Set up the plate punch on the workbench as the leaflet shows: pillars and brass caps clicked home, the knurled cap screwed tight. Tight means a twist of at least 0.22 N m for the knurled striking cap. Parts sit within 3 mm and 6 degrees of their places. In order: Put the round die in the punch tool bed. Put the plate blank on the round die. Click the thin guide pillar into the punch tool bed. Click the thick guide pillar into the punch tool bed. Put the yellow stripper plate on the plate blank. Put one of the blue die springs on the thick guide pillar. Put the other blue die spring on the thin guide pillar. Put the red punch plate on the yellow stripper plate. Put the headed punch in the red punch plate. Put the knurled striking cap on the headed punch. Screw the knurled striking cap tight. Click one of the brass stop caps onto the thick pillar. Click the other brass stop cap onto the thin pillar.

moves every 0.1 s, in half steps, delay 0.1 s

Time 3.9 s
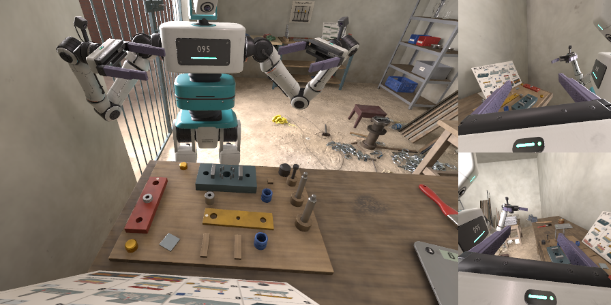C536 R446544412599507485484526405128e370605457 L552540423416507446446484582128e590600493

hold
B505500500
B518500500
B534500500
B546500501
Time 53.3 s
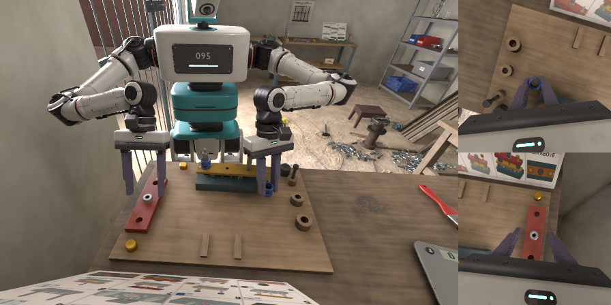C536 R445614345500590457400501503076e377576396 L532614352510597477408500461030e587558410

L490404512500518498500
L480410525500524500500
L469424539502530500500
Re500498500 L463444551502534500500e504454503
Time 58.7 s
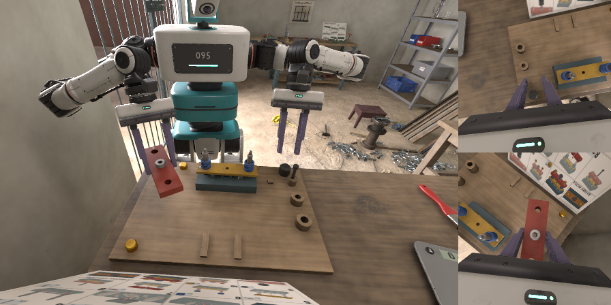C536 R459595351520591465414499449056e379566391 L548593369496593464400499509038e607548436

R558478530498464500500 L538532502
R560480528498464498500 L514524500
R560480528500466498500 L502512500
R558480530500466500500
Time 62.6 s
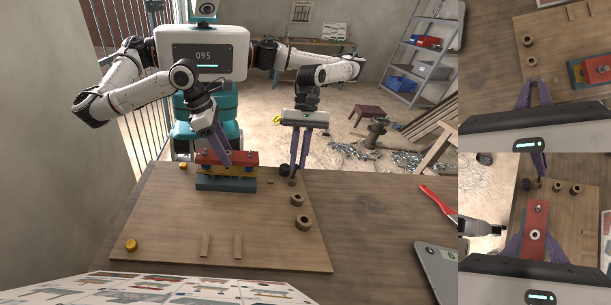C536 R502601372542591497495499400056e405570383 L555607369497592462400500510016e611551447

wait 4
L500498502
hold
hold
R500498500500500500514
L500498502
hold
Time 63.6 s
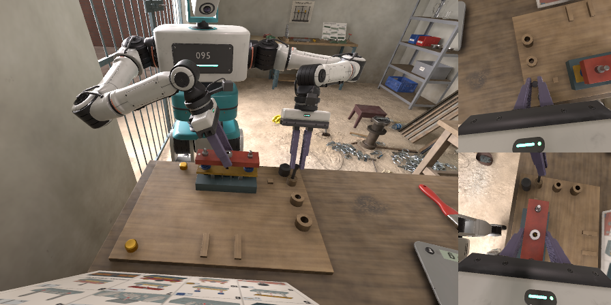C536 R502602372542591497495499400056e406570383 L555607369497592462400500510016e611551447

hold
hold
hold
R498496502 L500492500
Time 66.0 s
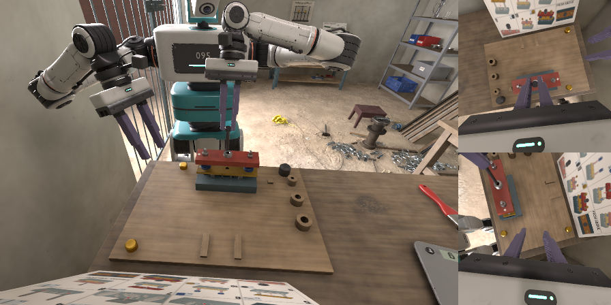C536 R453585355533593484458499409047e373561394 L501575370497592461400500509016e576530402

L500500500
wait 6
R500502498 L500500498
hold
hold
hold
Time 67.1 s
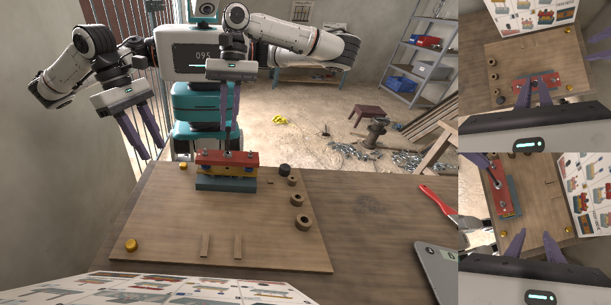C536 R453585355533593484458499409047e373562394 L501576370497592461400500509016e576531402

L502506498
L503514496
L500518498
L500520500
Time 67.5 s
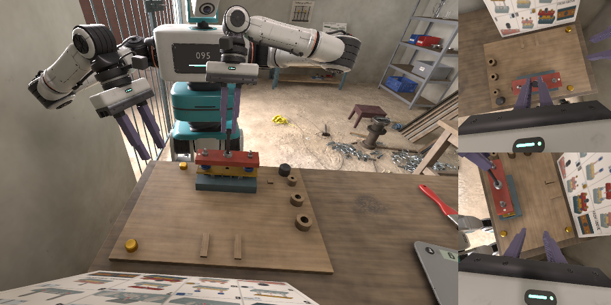C536 R453585355533593484458499409047e373562394 L501578369497592462400500509016e577532402

L500526500
L500534500
L500542500
L500546500
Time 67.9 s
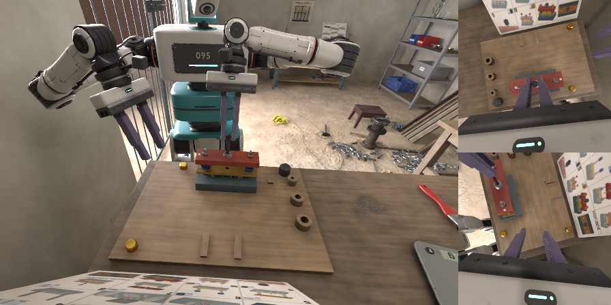C536 R453585355533593484458499409047e373562394 L501584369497592461400500509016e577535402

L500542500
L500536500
L500526500
L500518500
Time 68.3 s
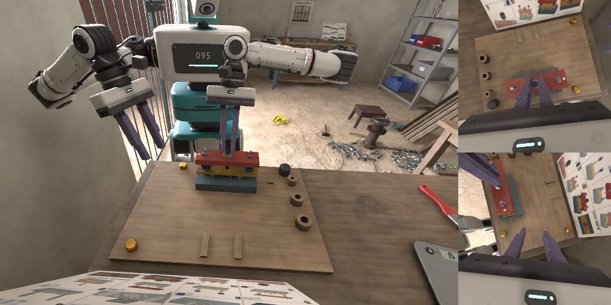C536 R453585355533593484458499409047e373562394 L501593369497592461400500509016e578540402

L500508500
hold
hold
L500502500500500500515
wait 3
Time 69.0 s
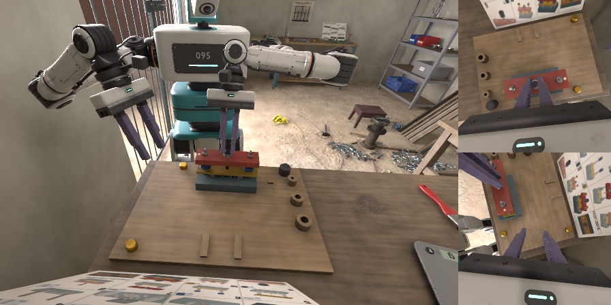C536 R453585355533593484458499409047e373562394 L501594369497592461400500509016e578541402

L500500498
hold
L502494500502500500500
L506484503504500501500
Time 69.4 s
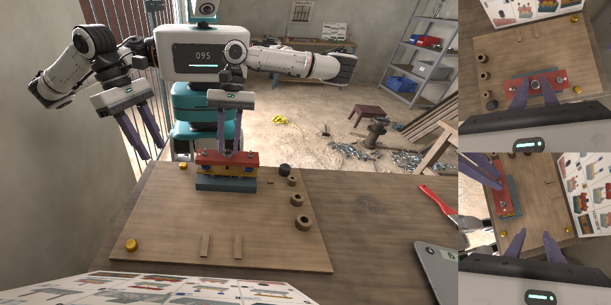C536 R453585355533593484458499409047e373562394 L501595369497592462400500509031e578541402

L525476508508500499526
L554478515512500498500
L580486520516500499500
L596496522516500499500
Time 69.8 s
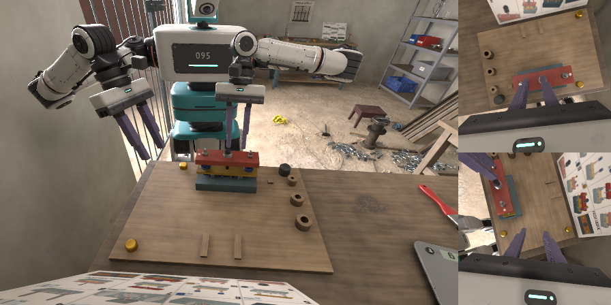C536 R453585355533593484458499409047e373562394 L510590372497595468400500509033e583540405

L601504525516500499500e566504568
L601508527517500497500e563506571
L599514527519500497500e555512570
L597522524519498497500e546514566
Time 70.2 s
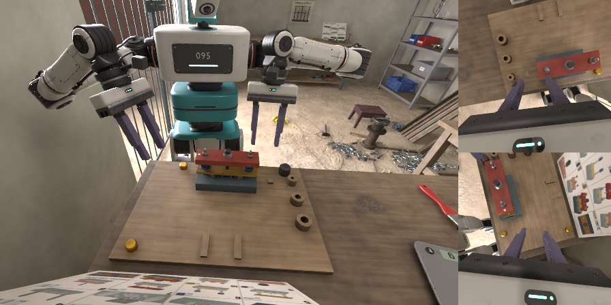C536 R453585355533593484458499409047e373562394 L532591377498598480400500509057e598541420

L587540523519498497500
L574564520519500497500
L550576515517500497500
L527576509512500498500
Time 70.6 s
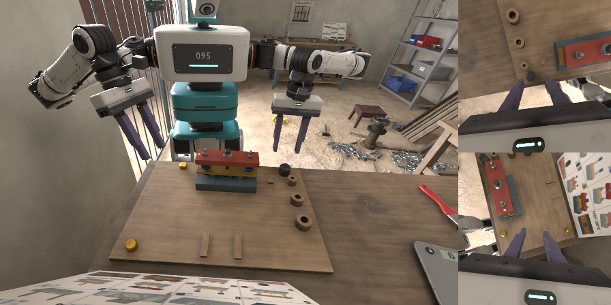C536 R453585355533593484458499409047e373562394 L549602382499600494400500509057e606545433

L512560504508500499500
L506540503
L500522500
L500508500500500498500
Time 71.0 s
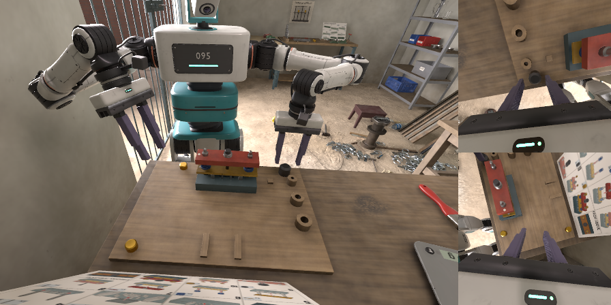C536 R453585355533593484458499409047e373562394 L552613383500600500400500509057e607550434

hold
hold
hold
hold
L498510500
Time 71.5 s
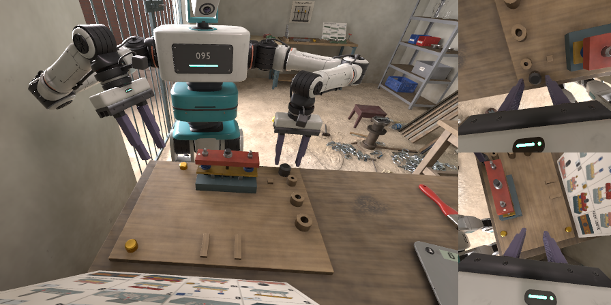C536 R453585355533593484458499409047e373562394 L552614383500600500400500509057e606550434

L498522500
L498534502500500502500
L498538502
L498532500
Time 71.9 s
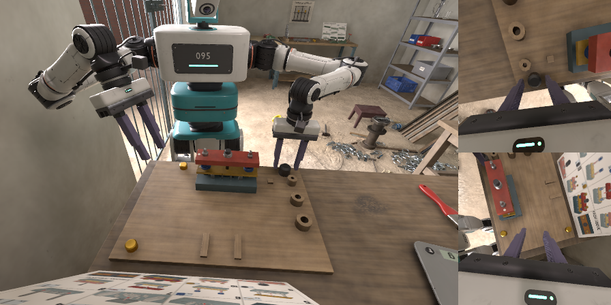C536 R453585355533593484458499409047e373562394 L551619383500600500400500509057e606552434

L500522500
L500512500
hold
hold
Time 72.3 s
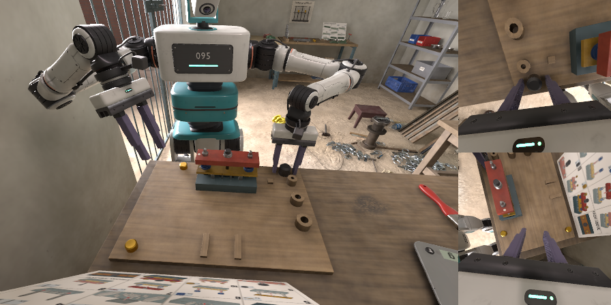C536 R453585355533593484458499409047e373562394 L551623383500600500400500509057e606553434

L500500500500500500460
L500500500500500500460
L500500500500500500460
hold
L500500500500500500460
L500500500500500500490
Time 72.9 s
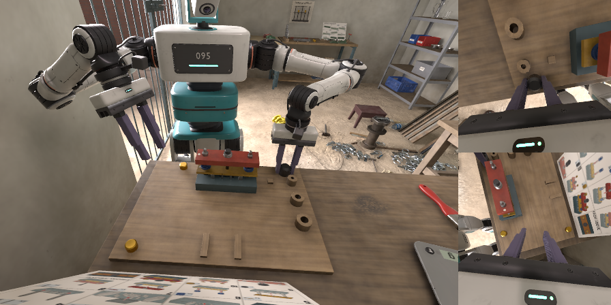C536 R453585355533593484458499409047e373562394 L551623383500600500400500509037e606553434

L500500500500500500490
L500500500500500500490
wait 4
L500488500
L500472500
L498446500
L496422499e499468494
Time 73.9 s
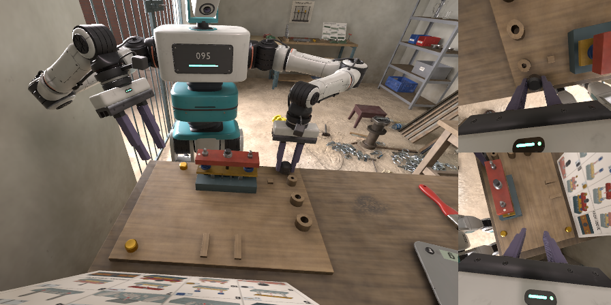C536 R453585355533593484458499409047e373562394 L551620383500600500400500509037e606553434

L485408495
L471406493
L451416490
L434428485
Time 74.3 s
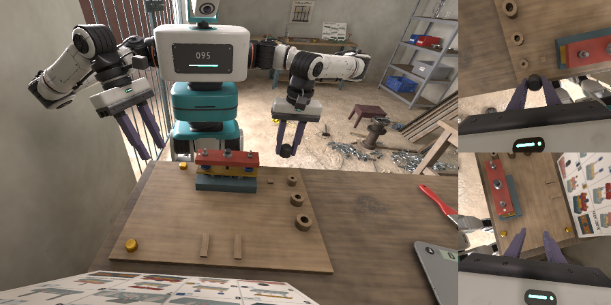C536 R453585355533593484458499409047e373562394 L547600382500600500400500509037e605546431

L418446480
L408460478
L404468480
L402470479e431458440
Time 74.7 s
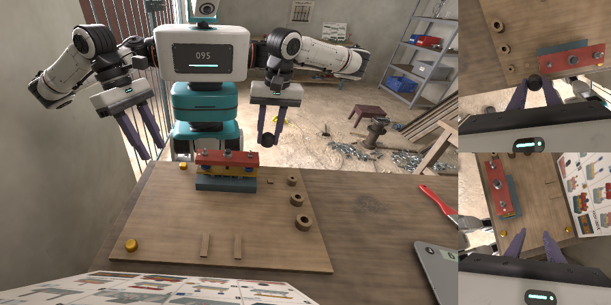C536 R453585355533593484458499409047e373562394 L528589378500600500400500509037e594541415

L402474478e429448450
L406480478e427464453
L420500480e436488461
L440518486
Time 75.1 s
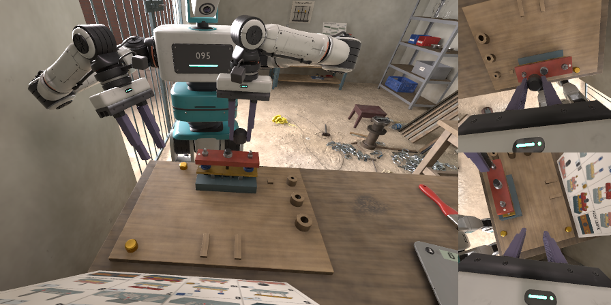C536 R453585355533593484458499409047e373562394 L508585373500600500400500509037e577532403

L467524492
L488522498
L498512500
hold
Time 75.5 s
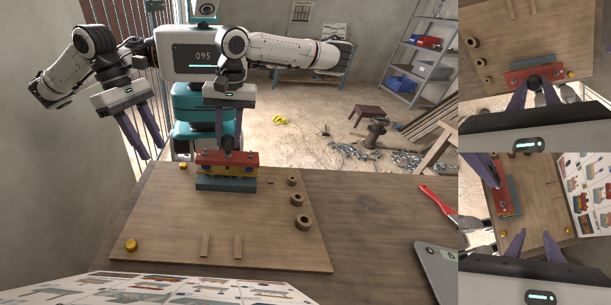C536 R453585355533593484458499409047e373562394 L501589372500600500400500509037e571533399

hold
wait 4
L502506500
L502514500
L502520500
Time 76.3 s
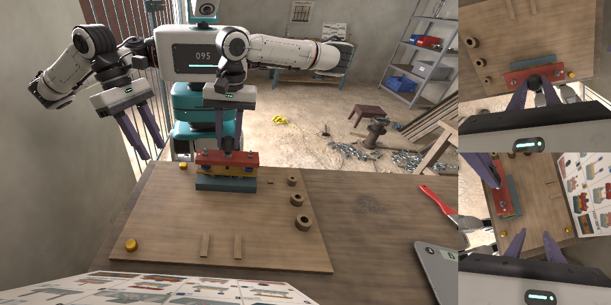C536 R453585355533593484458499409047e373562394 L501591372500600500400500509037e571534399

L500520500
L500518500
L500514500500508500500
L500508500500544500500
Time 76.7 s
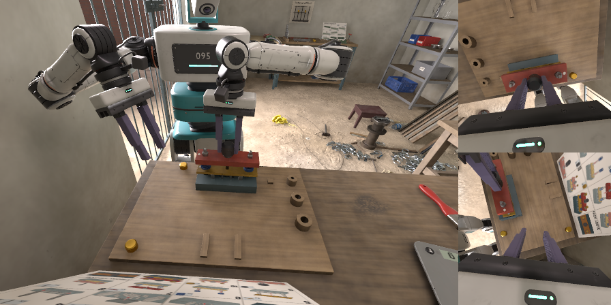C536 R453585355533593484458499409047e373562394 L502595372500600500400500510037e571536399

L500502500498584500500
L500502500498602500500
L502502500500606500500
L502502500500606500500
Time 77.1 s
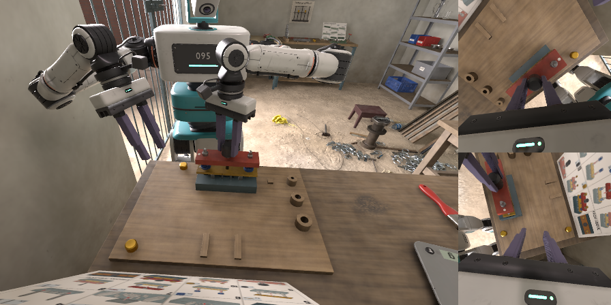C536 R453585355533593484458499409047e373562394 L501595372500600500424500566037e571538398

L502502500498606500500
L502502500498606500500
L502502498498606500500e500500500
L502502498500606500500
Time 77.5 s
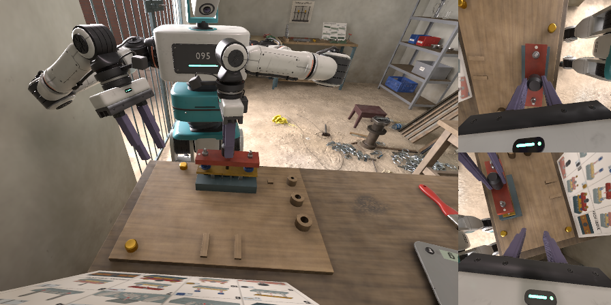C536 R453585355533593484458499409047e373562394 L501595372500600500495500600037e571540398

L502502498498606500500
L502502498498606500500
L502502498500606500500
L502502498500606500500
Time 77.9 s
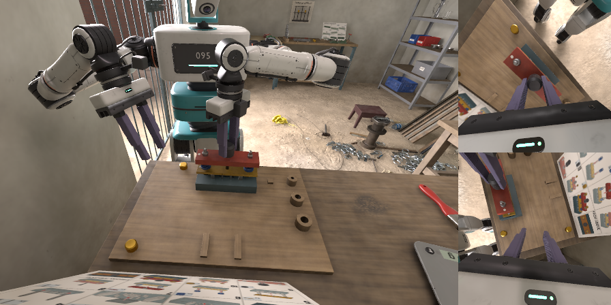C536 R453585355533593484458499409047e373562394 L501596372500600500568500573037e571541398

L500502498498604502500
L500502498498604502500
L500502498500606502500
L500502498500606502500
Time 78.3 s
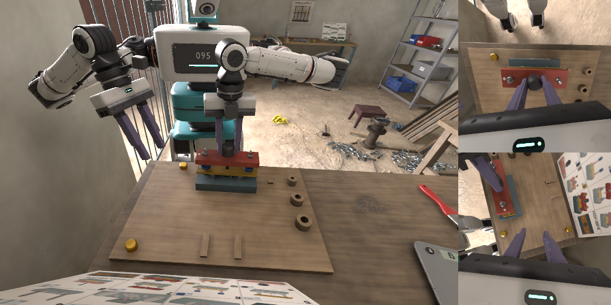C536 R453585355533593484458499409047e373562394 L502596372500600500600500503037e570543398

L500502498500606502500
L500502498500606502500
L500502498500598502500
L500502498500562502500
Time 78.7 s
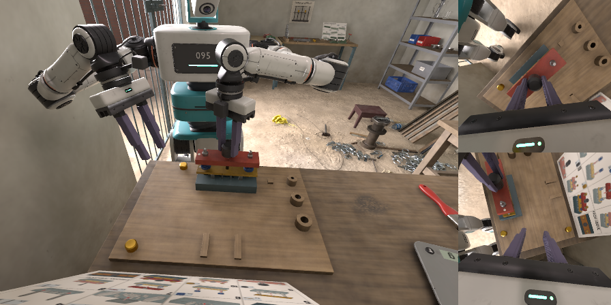C536 R453585355533593484458499409047e373562394 L502596372500600500572500431037e570544397

hold
L500502498500504500500
hold
hold
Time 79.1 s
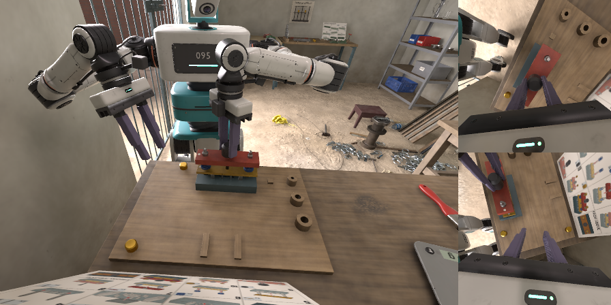C536 R453585355533593484458499409047e373562394 L502596372500600500557500418037e570544397

L500500500500500500500
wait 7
L500498500500500500511
L500500500
hold
hold
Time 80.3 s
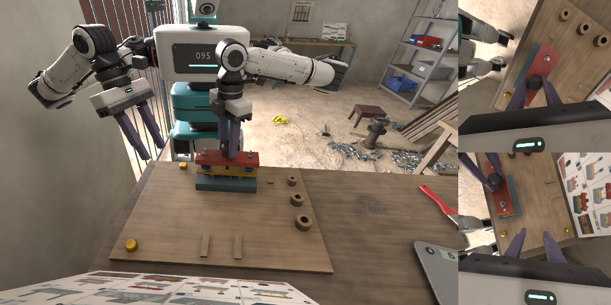C536 R453585355533593484458499409047e373562394 L502596372500600500557499418048e570544397

hold
L500502500500470500500e504482503
L500502500500426502500e507474505
L500500498500402502500
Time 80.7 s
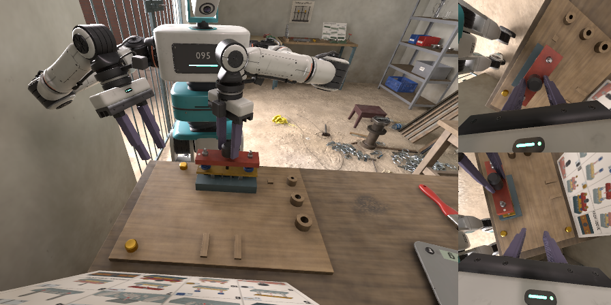C536 R453585355533593484458499409047e373562394 L502596372500600500570499429048e571543398

L500500500500396500500
L498500500502394500500
L498500500500392500500
L500500500500392500500e502486502
